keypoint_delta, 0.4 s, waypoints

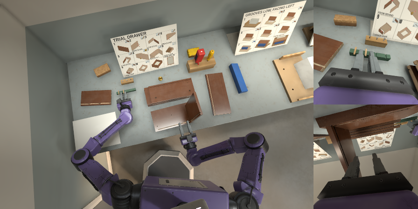R 155 1072 143, -24 8 97, -97 0 -24, 40. L -246 1149 361, -20 43 88, 97 0 22, 18. Base. Camera 2008, -1 97 24, 100 1 0

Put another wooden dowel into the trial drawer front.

R500500500500501501500500501 L499507510500498500500499500 B500500500
